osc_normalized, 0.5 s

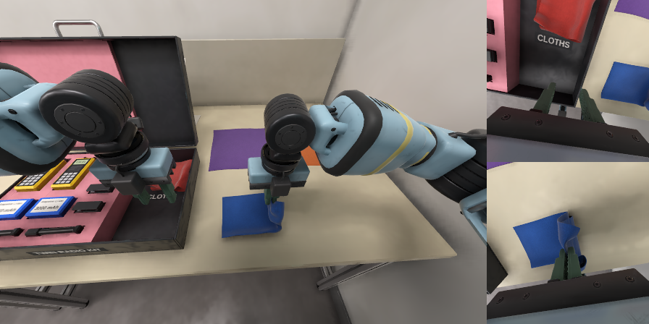R 433 -66 80, 0 0 -100, 7 -100 0, 3. L 412 184 120, 1 0 -100, 6 -100 0, 46. Base. Head 0 45. Camera 218 0 422, 71 0 -71, 0 -100 0

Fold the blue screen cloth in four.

[0.000, 0.044, -0.006, 0.000, 0.000, 0.000, 1.00, 0.000, 0.000, 0.000, 0.000, 0.000, 0.000, 0.16, 0.000, 0.000, 0.000, 0.000, 0.000]
